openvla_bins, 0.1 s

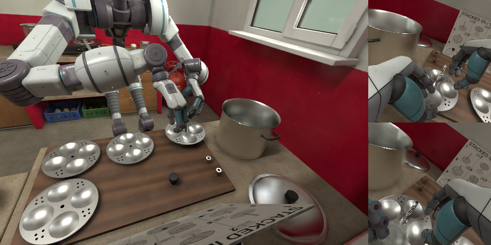R -34 6 654, -4 83 56, 52 50 -70, 32, tips 21 32 153, 33 84 155, 9 84 154. L -9 -47 757, -59 81 -6, -74 -51 43, 24, tips 22 -37 152, 34 -82 154, 9 -81 153. Base. Camera 480, 8 -81 -58

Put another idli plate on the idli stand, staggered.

115 135 118 131 131 123 64 128 128 128 128 128 128 128 128 128 113 132 122 127 133 128 63 128 128 128 128 128 128 128 128 128 128 128 128
